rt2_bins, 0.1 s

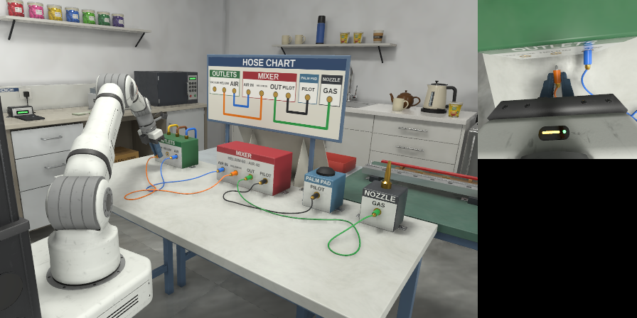R 722 374 59, 34 -6 -94, -18 -98 0, 14. Base. Camera -392 -636 450, 85 46 -27, 49 -87 2

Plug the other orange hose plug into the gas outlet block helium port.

0 132 127 128 128 128 128 254 128 128 128
